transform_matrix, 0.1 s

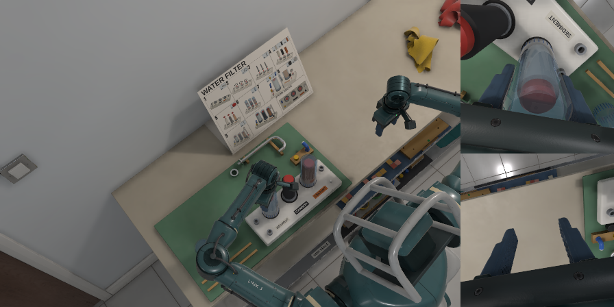R 361 -360 1062, 0 0 -100, 0 100 0, 54. L 452 67 969, 0 0 -100, -46 89 0, 58. Base. Camera -39 374 2393, 44 -20 -88, -62 -78 -13
right matrix: -1.000 -0.002 0.004 0.361 -0.002 1.000 -0.002 -0.360 -0.004 -0.002 -1.000 1.062; gripper: 0.054
left matrix: -0.886 -0.464 0.000 0.452 -0.464 0.886 0.003 0.067 -0.001 0.003 -1.000 0.969; gripper: 0.058
base: 0.000 0.000 0.000

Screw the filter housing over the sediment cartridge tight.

left matrix: -1.000 -0.010 0.001 0.452 -0.010 1.000 0.003 0.067 -0.001 0.003 -1.000 0.970; gripper: 0.048
